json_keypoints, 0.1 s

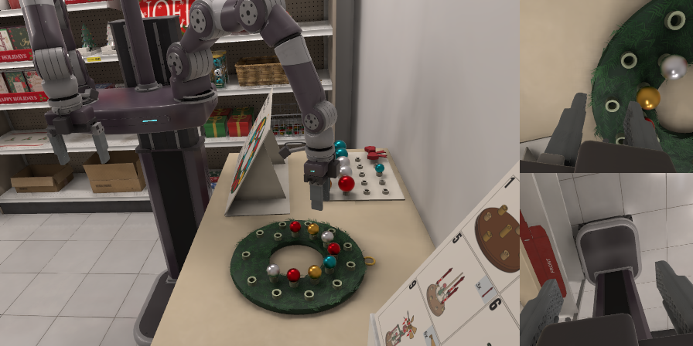R 349 -28 262, 0 0 -100, 0 -100 0, 94. L 307 541 97, 1 0 -100, 92 -40 1, 40. Base. Camera 1136 501 616, -88 -12 -46, -9 99 -8
{"right": {"points": [349.3, -27.8, 381.6, 349.0, 29.0, 261.5, 349.0, -85.0, 261.6]}, "left": {"points": [305.5, 540.9, 216.9, 334.3, 529.6, 97.2, 279.7, 553.3, 96.7]}, "base": [0.0, 0.0, 0.000]}

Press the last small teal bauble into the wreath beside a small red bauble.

{"right": {"points": [349.2, -27.7, 381.5, 349.1, 29.1, 261.5, 349.1, -84.9, 261.6]}, "left": {"points": [271.7, 580.4, 221.0, 299.0, 564.5, 101.0, 245.9, 599.2, 101.1]}}
